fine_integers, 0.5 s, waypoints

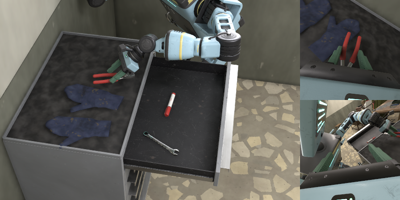R 409 -93 394, -36 89 -29, 93 32 -18, 110. L 627 261 168, 70 -27 -66, -35 -94 1, 50. Camera 1243 1471 1382, -39 -59 -71, -83 56 -1
40946,-9296,39360,-12175,-14876,-6784,11000,62712,26078,16809,26810,-4851,12172,4973

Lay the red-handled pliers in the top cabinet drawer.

40930,-9300,39373,-12177,-14881,-6784,11000,56125,37378,16318,29244,3170,13247,4119
